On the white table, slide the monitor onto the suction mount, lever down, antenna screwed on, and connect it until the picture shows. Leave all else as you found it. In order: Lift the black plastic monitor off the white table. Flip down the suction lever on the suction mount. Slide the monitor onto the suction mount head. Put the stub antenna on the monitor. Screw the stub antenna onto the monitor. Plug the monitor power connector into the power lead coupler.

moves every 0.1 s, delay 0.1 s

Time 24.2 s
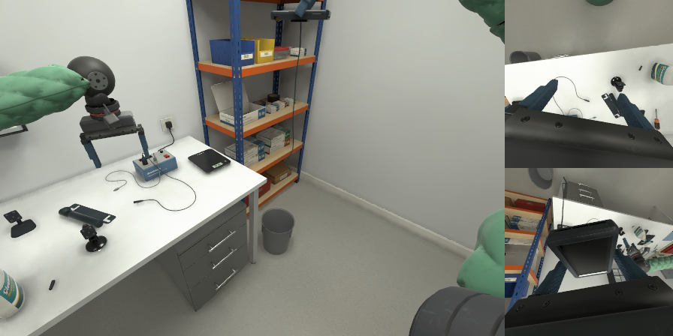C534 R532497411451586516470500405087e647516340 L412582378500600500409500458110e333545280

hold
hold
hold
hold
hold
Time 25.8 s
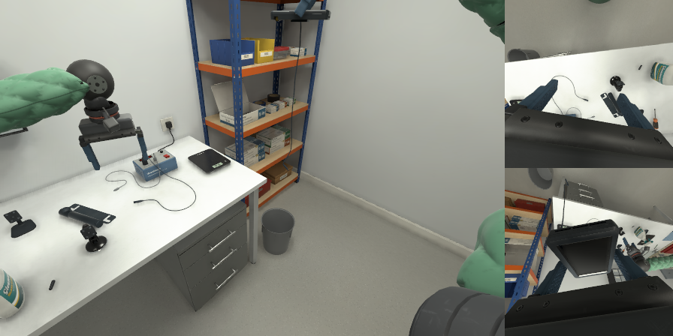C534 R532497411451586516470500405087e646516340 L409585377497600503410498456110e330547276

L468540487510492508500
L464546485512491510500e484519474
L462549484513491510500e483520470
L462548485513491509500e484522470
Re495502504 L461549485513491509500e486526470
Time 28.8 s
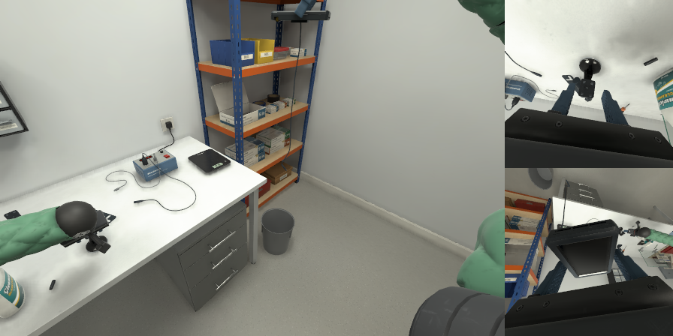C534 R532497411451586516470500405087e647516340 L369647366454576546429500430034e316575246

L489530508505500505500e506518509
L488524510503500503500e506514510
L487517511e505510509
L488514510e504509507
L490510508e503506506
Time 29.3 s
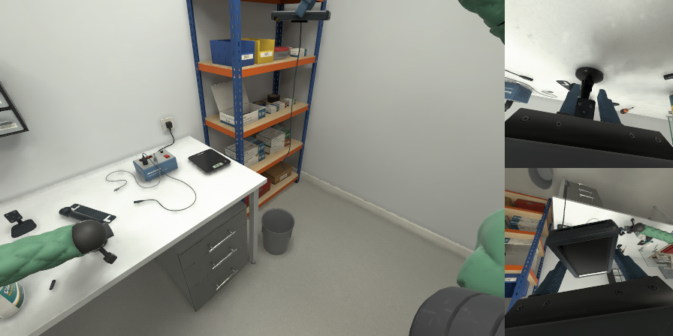C534 R532497411451586516470500405087e647516340 L363660372450571550429500430034e318582248

L493506505
L497502502
hold
hold
L499498499500500500479
hold
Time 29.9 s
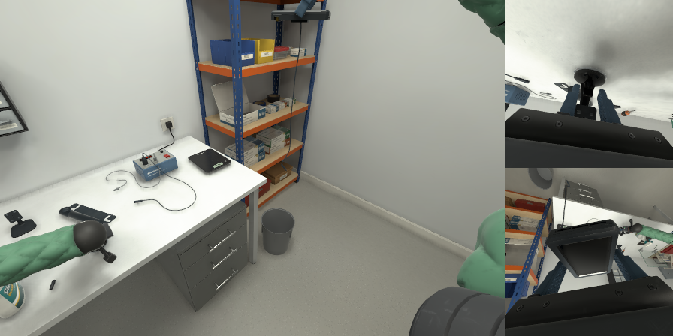C534 R532497411451586516470500405087e647516340 L361662374450571550429500430034e318582249

hold
L500499498
L501500498
L502501497501500500496
L503503496
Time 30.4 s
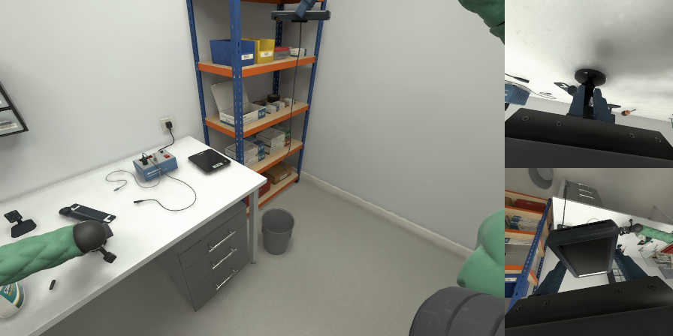C534 R532497411451586516470500405087e647516340 L361662374450570550429500430017e318583249

L504504494
L505506494
L504506495
L503505496
hold
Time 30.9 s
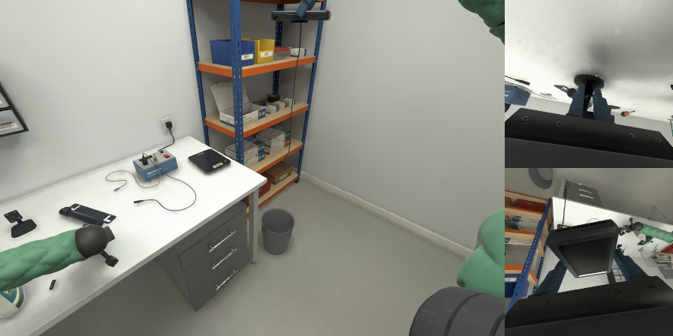C534 R532497411451586516470500405087e647516340 L363664372450570551429500430017e318584248

L501503498499500500510
L501502498499500499509
hold
hold
L500496499500500500500
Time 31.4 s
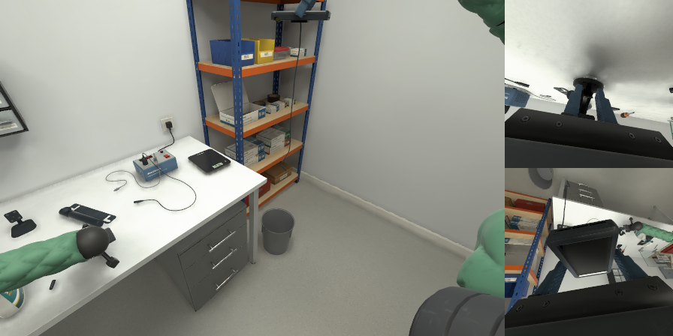C534 R532497411451586516470500405087e647516340 L363665372450571550429500430026e318585248

L501491498
L501488497e500493504
L500488498e500493504
L498491500e501497504
L497495501
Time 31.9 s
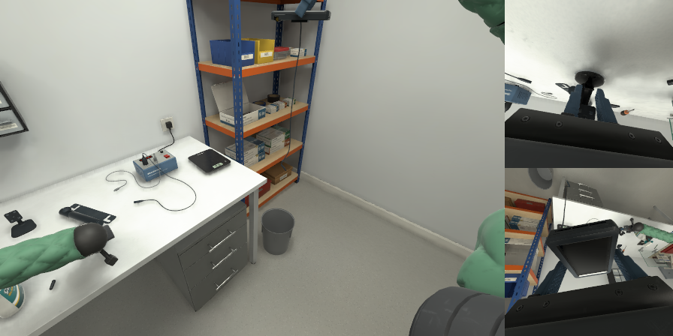C534 R532497411451586516470500405087e647516340 L363661372450571550429500430026e318582248

hold
L499498500
L500498499500500500474
hold
hold
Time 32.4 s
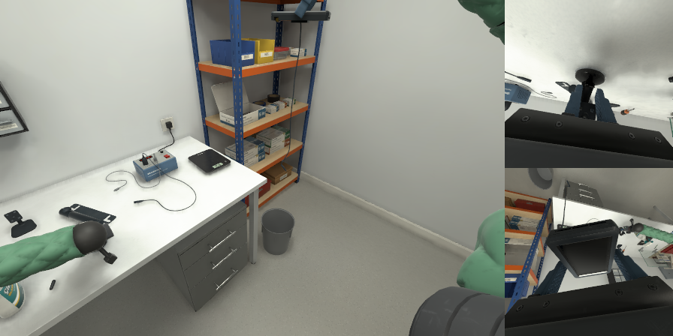C534 R532498411451586516470500405087e647516340 L363661372450571550429500430003e318582248

L499499499
hold
L500503499
L500506498
L500510498
L499511499
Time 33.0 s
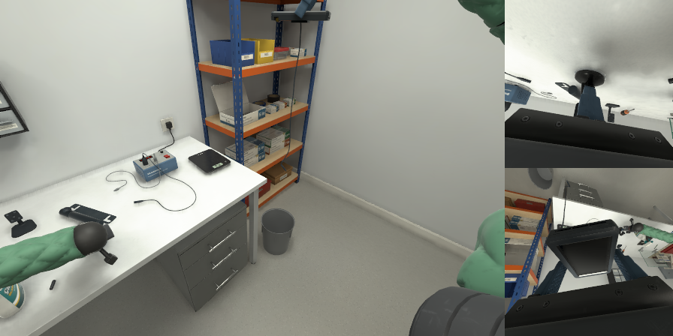C534 R532497411451586516470500405087e647516340 L363662372450571550429500430000e318583249

L499512500
L498511500
L498508501
hold
L498504501
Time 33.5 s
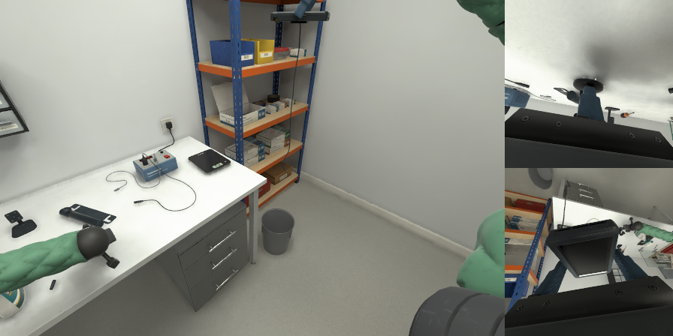C534 R532498412451586516470500405087e646516341 L363666372450571550429500430000e318585249

L498503500
L499497499
L501489497500500500540e499494502
L508478491e498490501
L515469484500500500540e497489498
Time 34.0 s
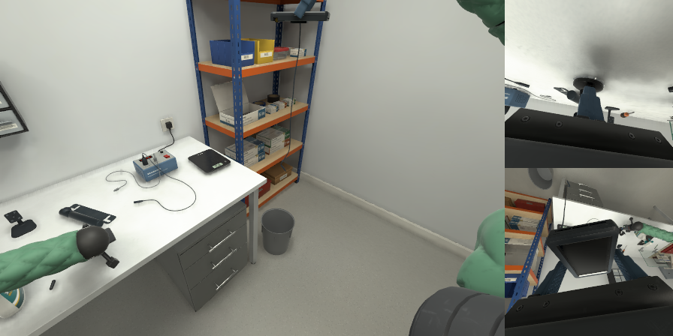C534 R532498412451586516470500405087e647516340 L364663371450571550429500430000e318582248

L520463479500500500540e497488497
L521462478500500500540e497488497
L514475485500500500540e499494500
L505491494500500500540e500499502
L499499499500500500529e502501505
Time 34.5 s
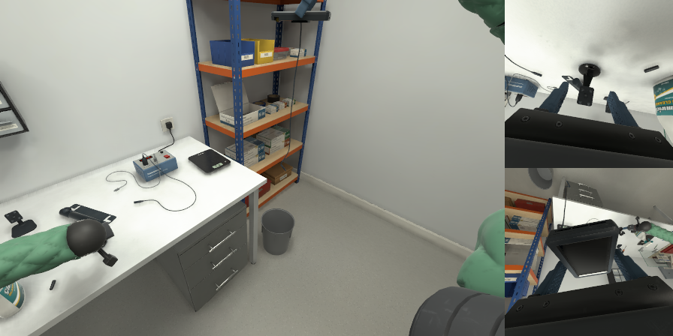C534 R532497411451586516470500405087e647516341 L372648363450571550429500430092e316578246

hold
hold
hold
hold
L500499499
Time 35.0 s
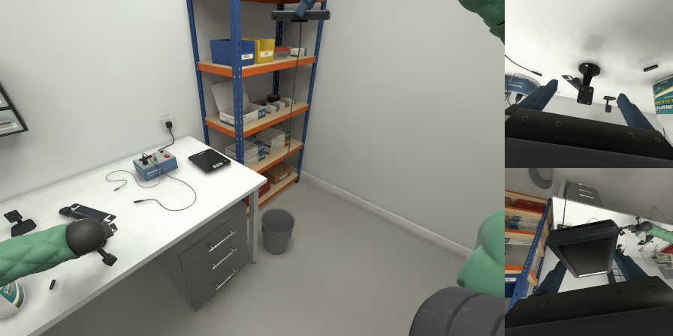C534 R532497411451586516470500405087e647516340 L372648363450571550429500430110e316577245

hold
R495498498500500501500 L501497498
R488499497501499503500 L502491496
R477499496502498506500 L502481493500500500460
R463500495502497509500 L500470489500500500460
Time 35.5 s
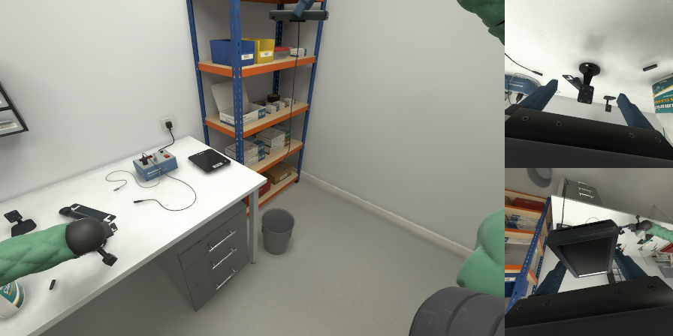C534 R529497411449584516470500405087e646516341 L373646362450571550429500430110e315576244

R449499494503496512500e485497513 L495461486500500500460e495482488
R438500494503496515500e482497516 L487454484500500500465e492477482
R431500493502496518500e479498519 L479450482e490475475
R430501493501496519500e476501521 L472451481e491478468
R430500493500496519500e473501523 L468450481e492478464
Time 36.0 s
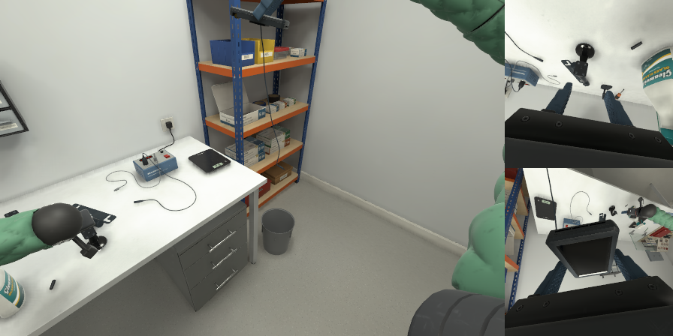C534 R500499410429569515477498403087e638516348 L367625355451571550428500430060e311565231

R430500492499496519500e470503525 L466451480e493480463
R430499492498496519500e467503526 L466450481e495481463
R432500493497497519500e465505526 L467453481e496484465
R430500493496498519500e460505528 L466450481e497485465
R432500493496499519500e458508528 L467451481e498487468
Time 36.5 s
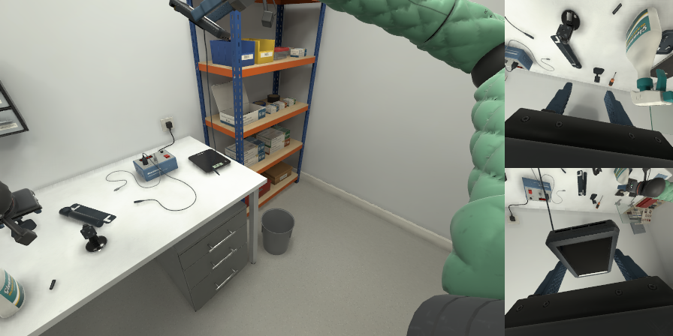C534 R464500408410542508485488402087e623516361 L350599346451571550428500430060e308554210

R434502493495499519500e456512529 L468453482e500489471
R436508493493499519500e454517529 L472458484e501491477
R439514494491500518500 L478467487
R443522496490501517500 L486476491
R447528496489502517500 L493485495
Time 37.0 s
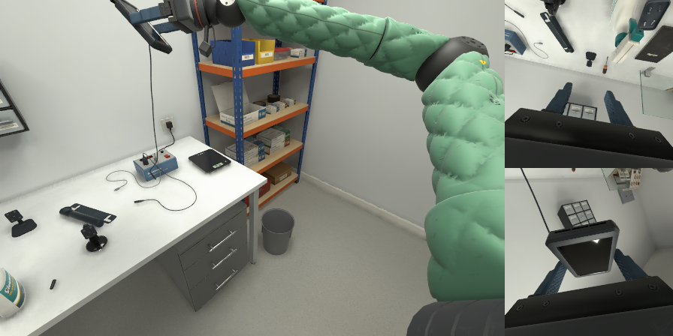C534 R430504406401513504492473404087e603523374 L335579338451571550429500430060e308550196

R448535496488503516500
R450537497487504516500
R451538497487505515500e447534520 L501498499
R454540497486506515500e446537518
R457544497485507514500e448540515
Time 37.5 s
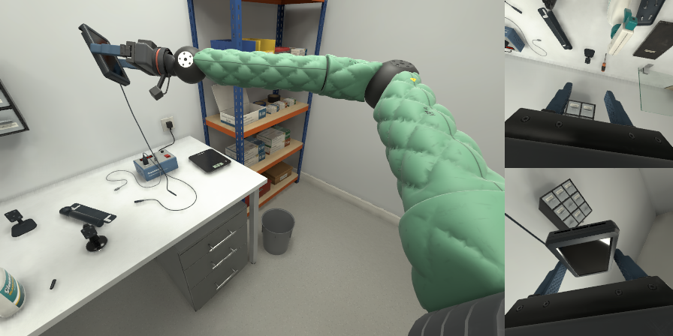C534 R403524405401487511497452413087e580536383 L334577337451571550429500430060e309550195

R463547499486509513500e450545512
R467551501485510513500e450552510
R472554501485511513500 Le500498507
R476558499484512512500
R481561497485513511500e457557499
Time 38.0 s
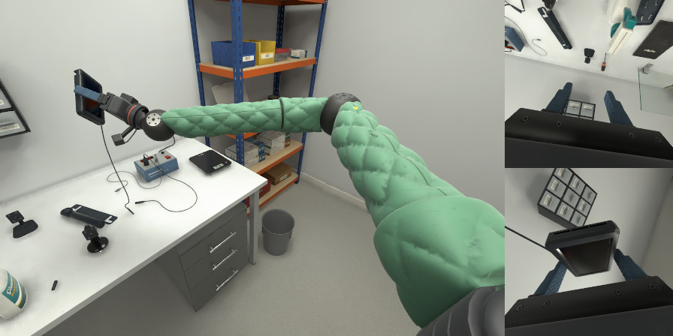C534 R386548406409471530498432427087e563555388 L334578337450571550429500430060e309550195

R484558493485513510500
R490559488485513509500
R494562483484514509500e463562488
R499561479484515509500e465559485
R502559476485515508500e468558482
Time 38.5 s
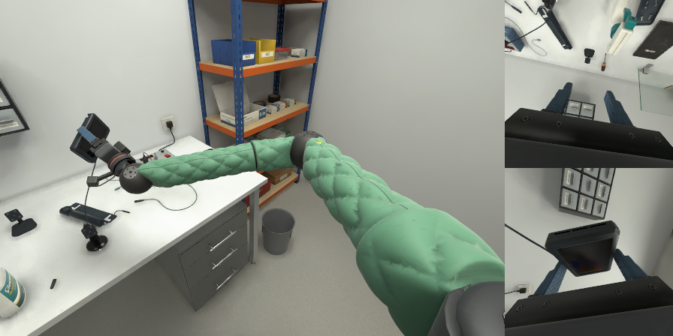C534 R378583401427469561497413452087e541587384 L334577337451571550429500430060e309549195

R506559472485515507500e469560478
R508558468485516506500e470559475
R509557467485517505500e468557471 L502498499
R507557467485519504500e464556467
R504554469487519503500e461551464
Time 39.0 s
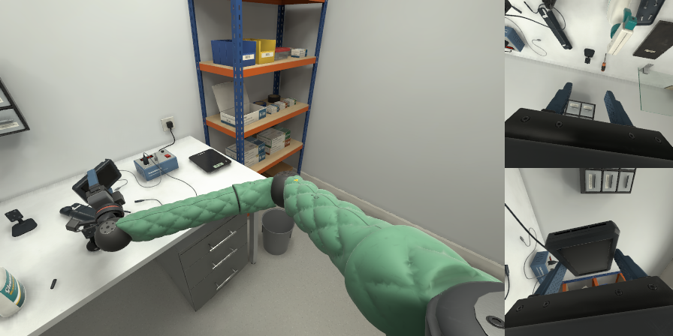C534 R381614386451482585496403478087e527616372 L334577337451571550429500430060e309549196

R500550472489519502500e460545463
R498538480492516501500e467537465
R498526486494511500500e477535467
R499515491497507500500e486529474
R501506496499503500500e492516485
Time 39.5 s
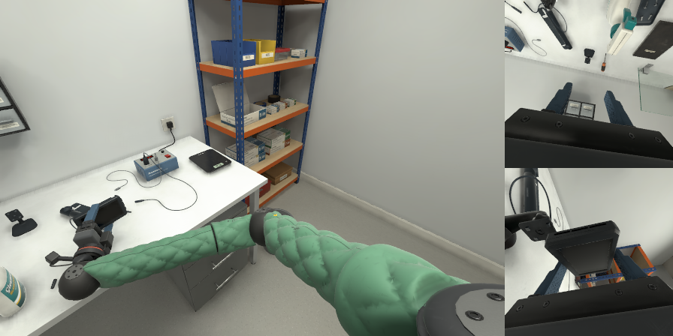C534 R380635375476497597495400495087e514636356 L335577338451571550429500430060e310549196

hold
hold
hold
hold
hold
